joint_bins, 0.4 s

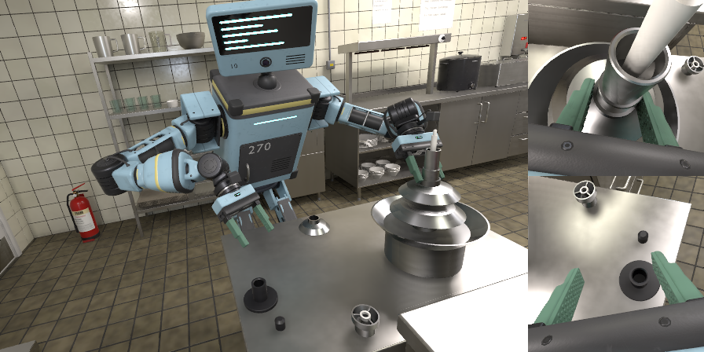R joints 86 67 -65 130 -134 61 47, 522 -249 178, 66 24 -72, 34 -94 1, 76. L joints 89 44 -48 109 -130 75 31, 633 207 251, 68 -24 -70, -34 -94 0, 47. Torso joints 377. Base. Camera 1120 -456 568, -87 35 -35, 41 91 -10

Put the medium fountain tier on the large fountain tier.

128 128 128 128 128 128 128 176 127 128 128 129 127 127 128 163 128 128 128 128
